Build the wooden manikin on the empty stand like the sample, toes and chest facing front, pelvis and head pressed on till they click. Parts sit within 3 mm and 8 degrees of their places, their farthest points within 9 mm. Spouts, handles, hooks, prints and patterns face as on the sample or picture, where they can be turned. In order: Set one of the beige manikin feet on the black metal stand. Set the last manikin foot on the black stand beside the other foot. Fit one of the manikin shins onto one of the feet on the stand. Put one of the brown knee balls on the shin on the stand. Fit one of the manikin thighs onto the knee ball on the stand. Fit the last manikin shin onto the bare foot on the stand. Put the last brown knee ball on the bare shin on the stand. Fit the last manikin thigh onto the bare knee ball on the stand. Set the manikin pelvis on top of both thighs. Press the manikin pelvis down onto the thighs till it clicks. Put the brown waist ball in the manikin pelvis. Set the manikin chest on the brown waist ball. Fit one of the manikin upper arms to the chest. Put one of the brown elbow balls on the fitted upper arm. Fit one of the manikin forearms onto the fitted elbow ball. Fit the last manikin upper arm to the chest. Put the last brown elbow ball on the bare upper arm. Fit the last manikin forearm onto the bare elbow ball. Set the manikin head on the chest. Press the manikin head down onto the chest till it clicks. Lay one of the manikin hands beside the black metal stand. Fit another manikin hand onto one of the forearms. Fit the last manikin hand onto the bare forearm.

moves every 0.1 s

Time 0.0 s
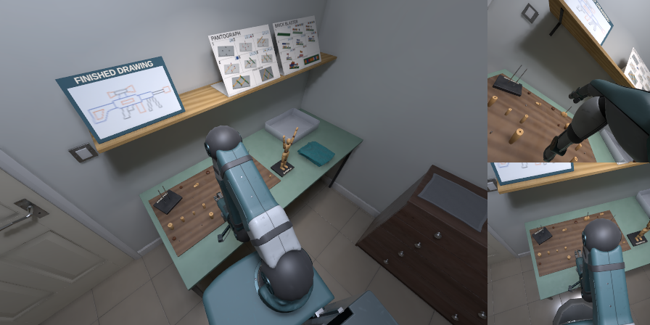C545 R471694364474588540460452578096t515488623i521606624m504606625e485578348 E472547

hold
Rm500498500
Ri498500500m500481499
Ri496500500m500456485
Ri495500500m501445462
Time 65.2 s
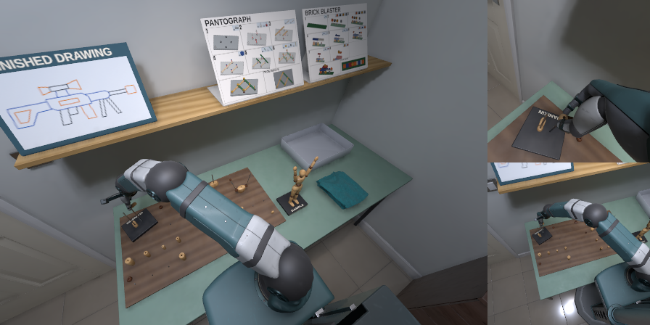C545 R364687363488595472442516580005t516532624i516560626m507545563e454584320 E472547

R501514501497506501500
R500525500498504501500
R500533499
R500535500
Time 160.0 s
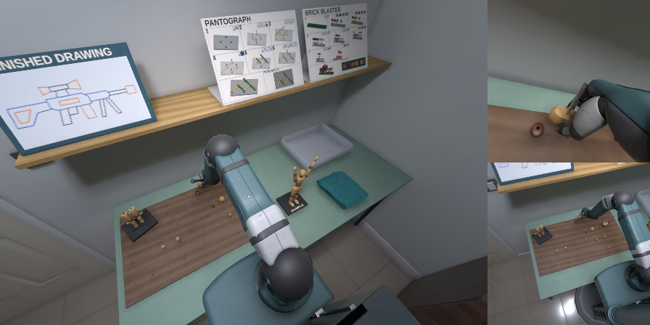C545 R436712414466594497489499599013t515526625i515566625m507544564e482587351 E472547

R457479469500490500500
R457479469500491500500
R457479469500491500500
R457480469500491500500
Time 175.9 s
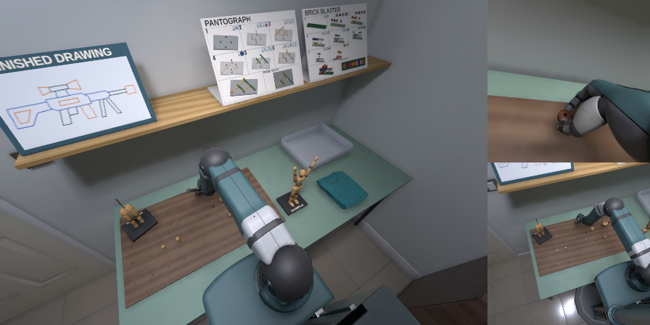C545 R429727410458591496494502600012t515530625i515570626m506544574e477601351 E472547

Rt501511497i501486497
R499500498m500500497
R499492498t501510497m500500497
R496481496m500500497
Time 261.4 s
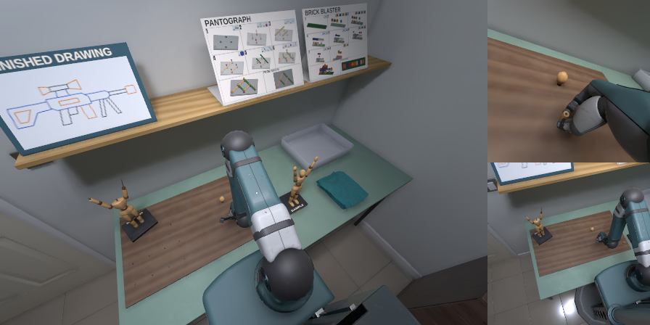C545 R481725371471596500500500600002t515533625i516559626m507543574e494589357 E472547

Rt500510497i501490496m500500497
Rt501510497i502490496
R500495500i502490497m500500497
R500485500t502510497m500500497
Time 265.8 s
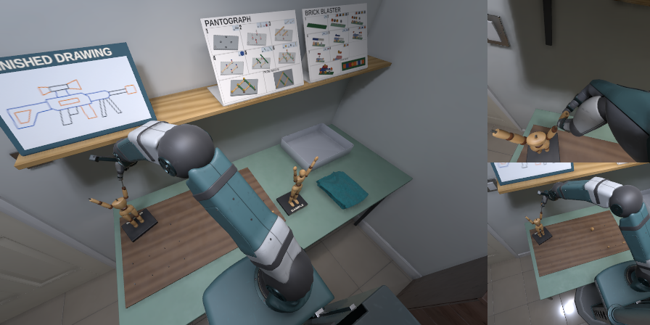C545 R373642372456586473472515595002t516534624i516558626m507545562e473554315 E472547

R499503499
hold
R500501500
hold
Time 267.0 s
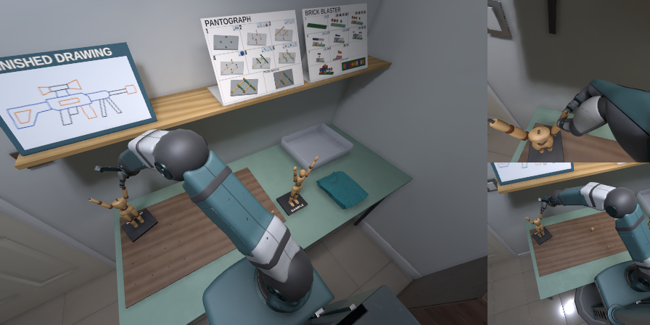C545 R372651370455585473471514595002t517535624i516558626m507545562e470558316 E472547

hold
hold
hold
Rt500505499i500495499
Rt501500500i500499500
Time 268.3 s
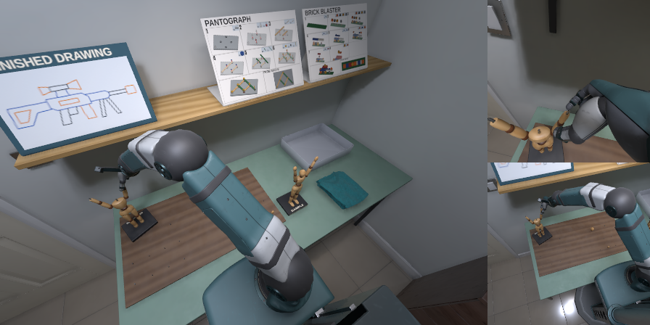C545 R372652370455585473470514595027t515518624i515576626m506544571e469558316 E472547

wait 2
Rm500500501
hold
R505497502500501500500
R512492506500502500500
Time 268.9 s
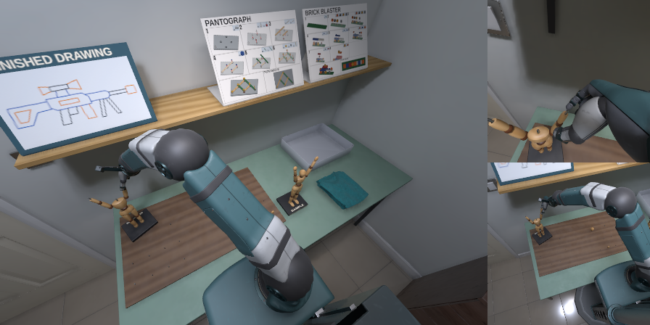C545 R373651370454585474471514595027t515517624i515576626m506543574e470557316 E472547

R522495509501503500500
R531507511502502499500
R537520511502502498500
R541528511502502498500
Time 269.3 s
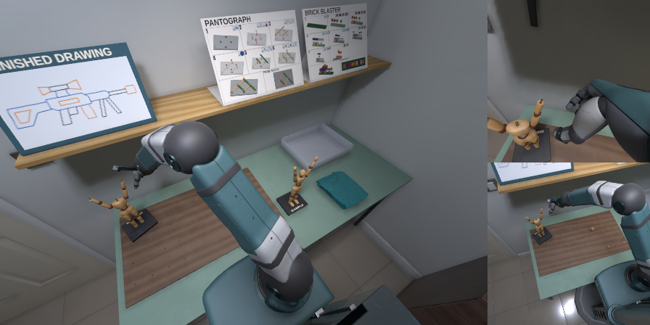C545 R386655375455586477475512596027t515517624i515576626m506543574e475554317 E472547

R545532512503502497500
R545532512503502497500
R545532512503503497500
R545532512503503497500
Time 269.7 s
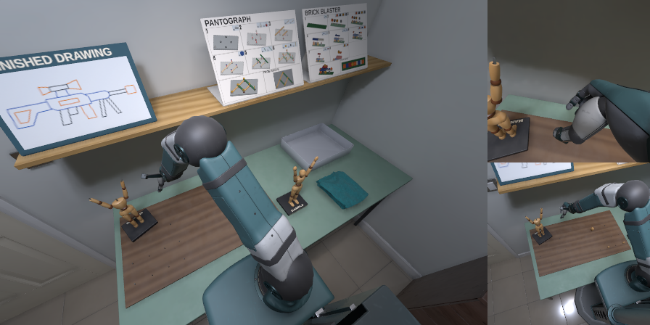C545 R405669380457589482478509597027t515517624i515576626m506543574e478554322 E472547

R545531512503503497500
R545531513502503497500
R545532513502504497500
R545532513502504497500
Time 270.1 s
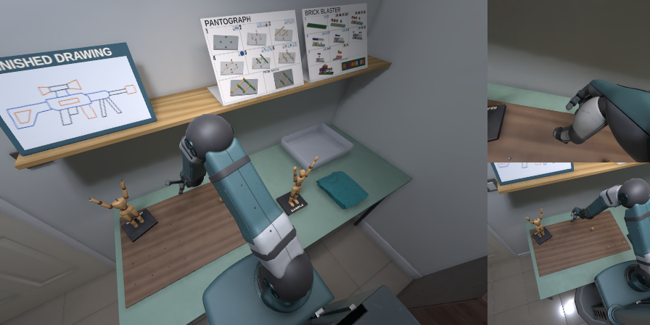C545 R424683385460591488484506598027t515517624i515576626m506543574e481558329 E472547

R545532512502504497500
R546531512503504497500
R546531512503504497500
R546532512502505496500
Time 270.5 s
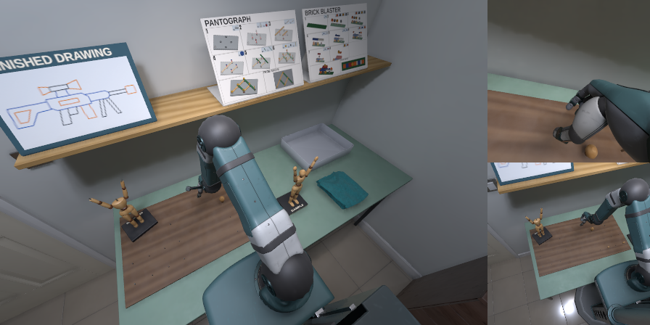C545 R443696390463593493490503599027t515517624i515576626m506543574e484564338 E472547

R545532513502505496500
R545532512502505496500
R545531512502505497500
R544529512501505497500
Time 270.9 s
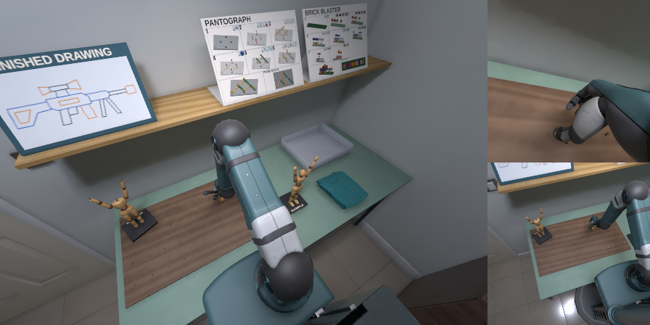C545 R461710395468595498497501600027t515517624i515576626m506543574e490574348 E472547

R539526510501505497500
R531521508501504498500
R521514506501502498500
R510506503
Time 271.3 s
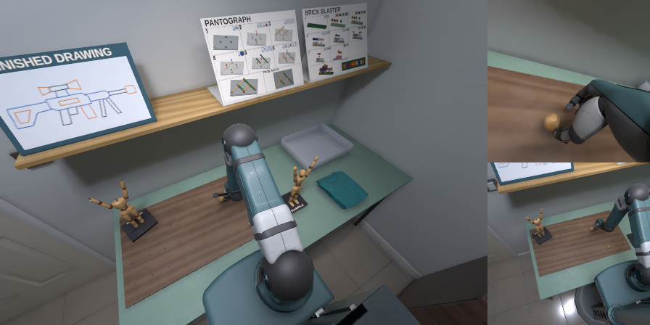C545 R472718398471596501502500600027t515517624i515576626m506543574e496581355 E472547

hold
hold
hold
R495505498500499500500
R490510495500498500500
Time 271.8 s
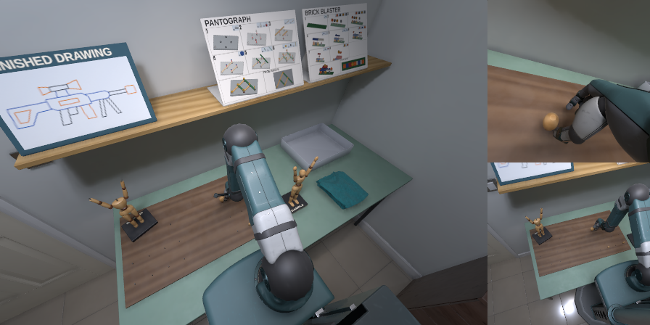C545 R472718398471596501501500600027t515517624i515576626m506543574e495582355 E472547

R488512493500497500500
R490510494
R494505496500499500500
hold
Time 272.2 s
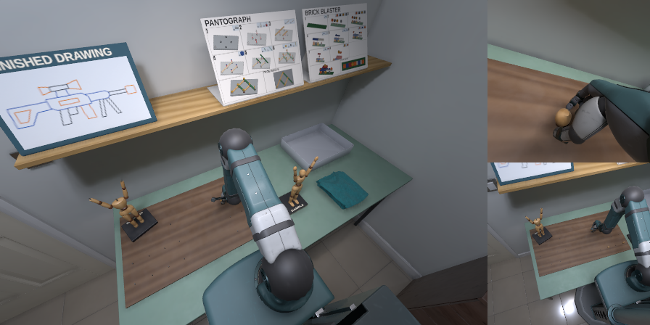C545 R468722396471596499498500600027t515517624i515576626m506543574e492586355 E472547

R499500500
R500500500500500500500
R500500500t500505500i500493500
hold
Rt500505500i500493500
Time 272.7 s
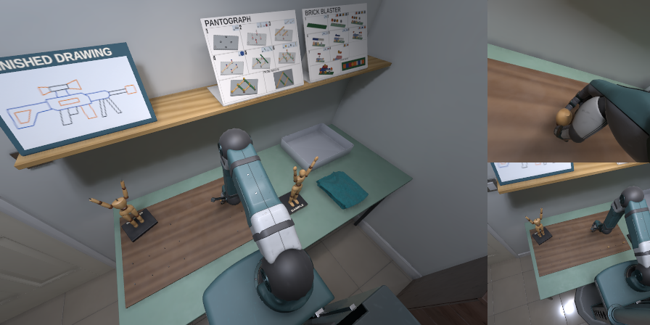C545 R468722395471596499498500600020t515521624i515570626m506543574e492586355 E472547

Rt500504500i500493500
Rt500504500i500493500
Rt500504500i500497499
Rt500502500i500495499
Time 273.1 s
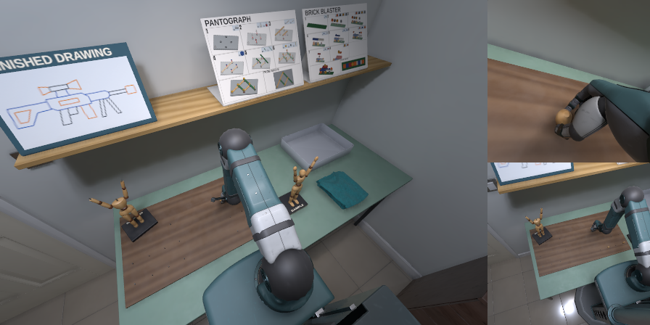C545 R468722396471596499498500600016t515524625i515567626m506543574e492586355 E472547

Rt500506499i501491498m500500499
Rt501510498i502488497m500500497
Rt501511497i502488496
R500498500t501513497i502487497m500500497
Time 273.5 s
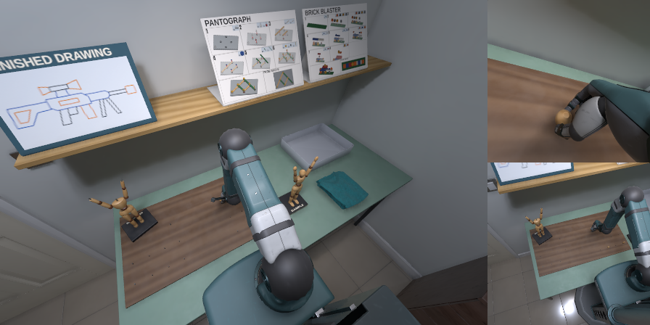C545 R468722395471596499498500600015t515524625i516564626m506544572e492586355 E472547

R500489500m500500497
R499479499t501512497m500500497
R492472495500498500500m500500497
R484467491500496500500
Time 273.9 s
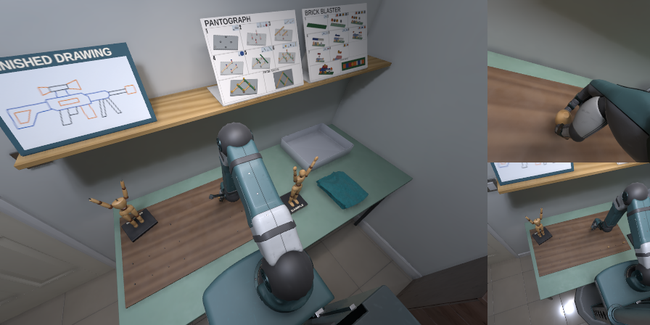C545 R466713394470596499496500600015t515524624i516564626m506544568e492579352 E472547

R476462486500494500500m500500497
R470459482500492500500
R468457481500491500500m500500497
R467457481499491500500
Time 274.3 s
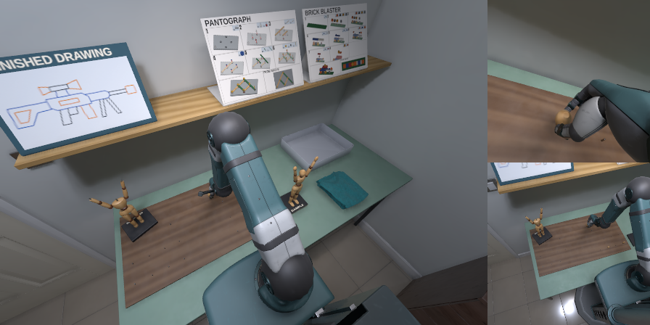C545 R454695387471596496485499599015t515524624i516564626m506544565e490564341 E472547

R467457481499492500500
R467458480500492500500m500501498
R467458480500492500500
R466457480500492500500
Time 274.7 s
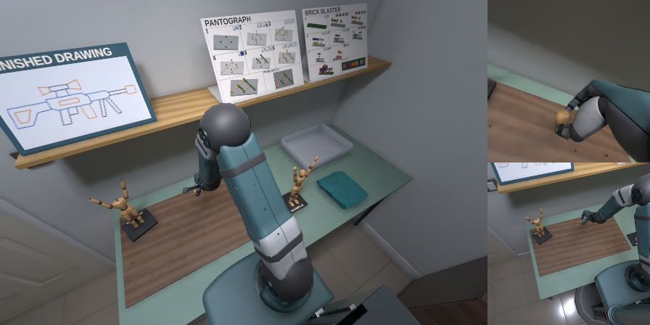C545 R441677379472596492473500596016t515524624i516564626m506545562e490550327 E472547

R466457480499492500500
R467457480500492500500
R467457481500492500500
R466458480500492500500
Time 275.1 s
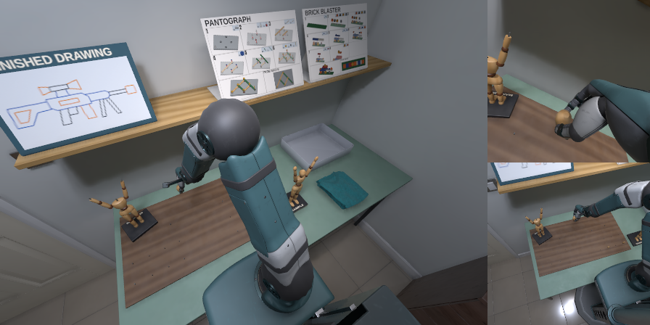C545 R427659371473596489462500592016t515524624i516564626m506545562e493541313 E472547

R466458480500492500500
R466457480500492500500
R466458480499493500500
R463461480499493500500
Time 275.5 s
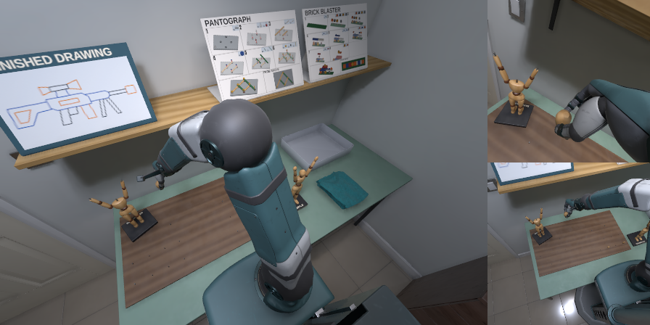C545 R413641363475596486451500587016t515524624i516564626m506545562e496536304 E472547

R458467482500492500500
R452474485500492501500
R448489490500493501500
R445503496500494500500
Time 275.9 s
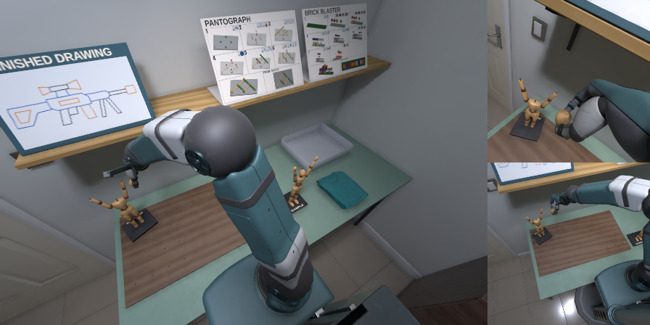C545 R393632358476596483442500581016t515524624i516564626m506545562e491538303 E472547

R447517501500495500500
R451527505500496501500
R456532507
R462533509500498501500
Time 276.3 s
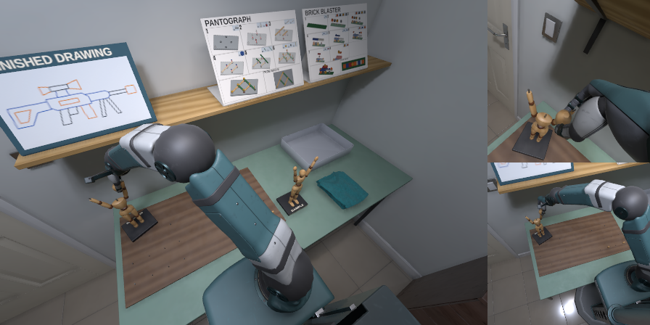C545 R373643360478596481438501578016t515524624i516564626m506545562e474550310 E472547

R469529508
R477522507
R488512504
hold
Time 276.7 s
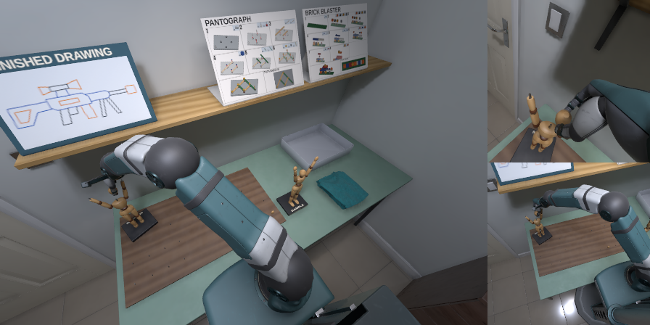C545 R365651362478596481437501578016t515524624i516564626m506545562e466560313 E472547

hold
hold
hold
hold
R496505498499500499500
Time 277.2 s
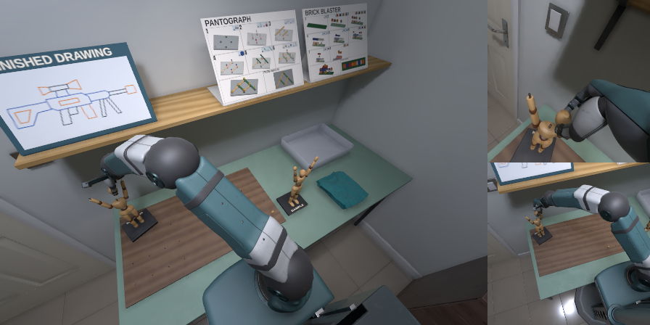C545 R365651362477596481437500578016t515524624i516564626m506545562e466560313 E472547

R492510496498500498500
R492512497497501498500
R494511498
R498507498
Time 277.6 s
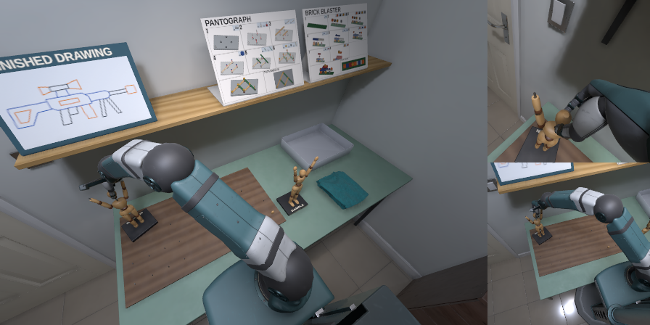C545 R362656361479595478438504578016t515524624i516564626m506545562e462564314 E472547

R500504499
R500503500
R500503500t502512498
R500503500
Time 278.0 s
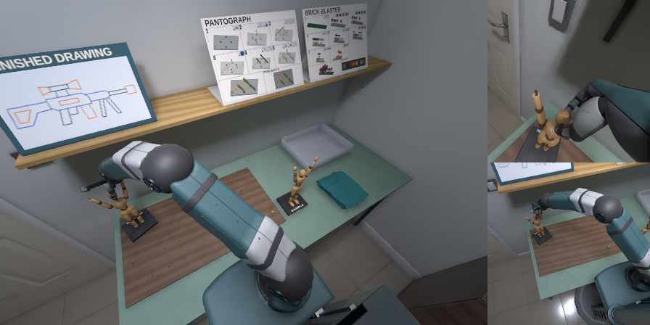C545 R362657361479595478438504578016t516524624i516564626m506545562e462565314 E472547

R500503500
R500503500
R500504500
hold
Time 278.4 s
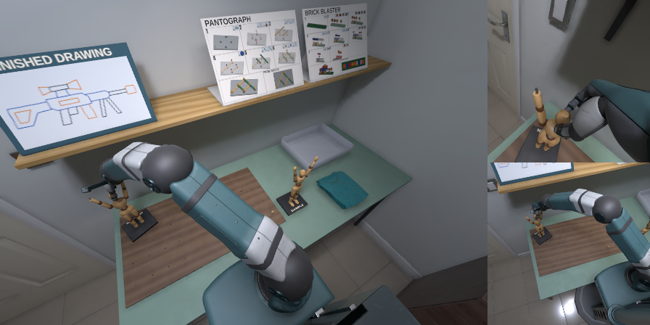C545 R361658361479595478438504578016t516523625i516564626m506545562e461566315 E472547

hold
hold
R501502501499501500500
R501504501498503500500
R501506501498503500500
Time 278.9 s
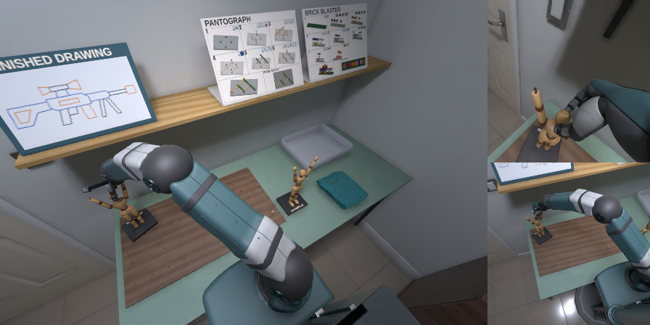C545 R362659361478595477440506580016t517523625i516564626m506545562e461566315 E472547

R500507500498502500500
R500506500
hold
hold
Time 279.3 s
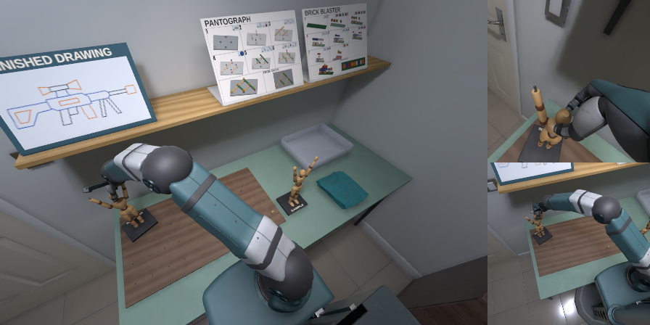C545 R362660361478595476441506580015t517523625i516563626m506545562e461567315 E472547

Rt499513497i501489497
Rt499510498i500492498
Rt500503499i500497499
Rt501498500i501501500
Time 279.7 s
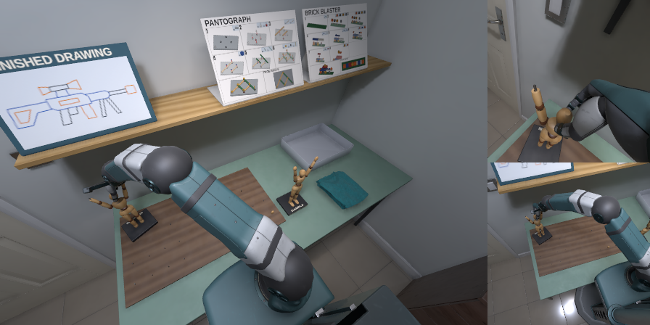C545 R362661361478595476441506580015t516524624i515564626m506545562e461567315 E472547

Rt501496500i501503500
Rt500494500i500505500
Rt499489500i500514499m500499505
Rt499495500i500511499m500499506
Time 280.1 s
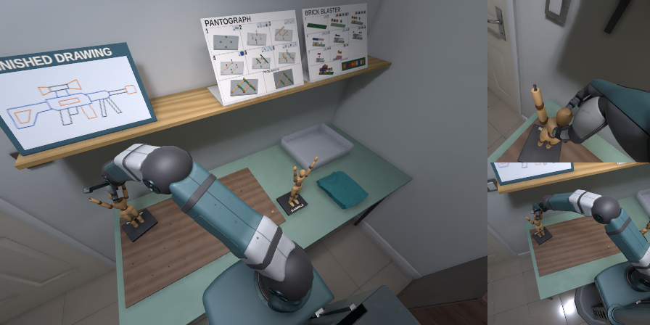C545 R362661361478595476441507580028t516516625i516574626m506544565e461567315 E472547

Rt499499500i500506500m500500506
Rm500500506
Rm500500506
R500498500
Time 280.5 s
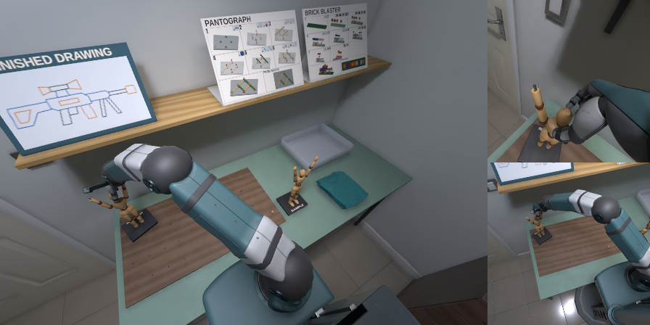C545 R362661361478595476441506580028t516517624i516577626m506544573e461567315 E472547

R500491500
R500483500m500500501
R501480499502498500500
R501483498503497501500
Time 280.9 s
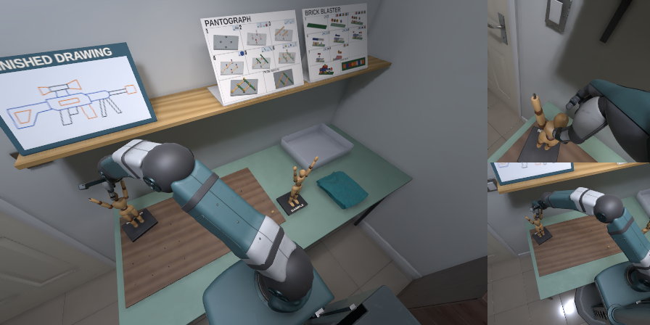C545 R362654361478595477439505579028t516517624i516577626m506544574e462564314 E472547

R500489497504496501500
R500495497505495501500
hold
hold
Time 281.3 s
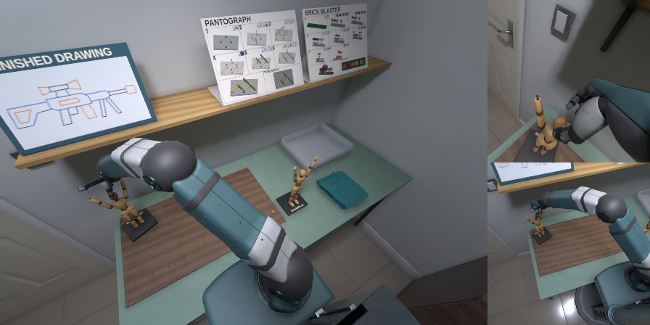C545 R362652360478596481435500576028t516517624i516577626m506544574e464562313 E472547

hold
R500500499500500500500t499505500i499494500
hold
Rt500505500i500493500
Rt500505500i500493500
